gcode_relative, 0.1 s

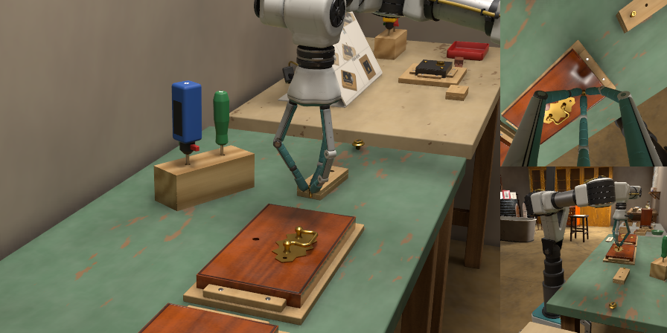R 430 46 938, 0 -1 -100, -91 -41 0, 7, tips 0 -10 199, 10 5 199, -8 4 199. Base. Camera -45 1257 1428, 41 -85 -33, -90 -44 1

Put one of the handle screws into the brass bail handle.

G91 G1 X-3.4 Y12.1 Z-7.4 A0.0 B0.0 C0.0 S0.0
